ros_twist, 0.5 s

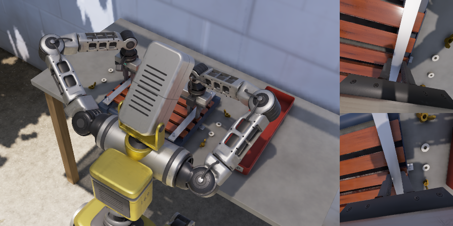R 382 -14 877, 0 0 -100, -5 -100 0, 26. L 399 306 877, 0 0 -100, 5 100 0, 26. Base. Camera -589 -440 1992, 60 33 -73, 52 -85 4

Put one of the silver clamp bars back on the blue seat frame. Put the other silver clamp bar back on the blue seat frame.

right_twist: {linear: {x: 0.000, y: 0.000, z: 0.000}, angular: {x: 0.00, y: 0.00, z: 0.00}}
right_gripper: {position: 0.040}
left_twist: {linear: {x: 0.000, y: 0.000, z: 0.000}, angular: {x: 0.00, y: 0.00, z: 0.00}}
left_gripper: {position: 0.040}
cmd_vel: {linear: {x: 0.000, y: 0.000}, angular: {z: 0.000}}
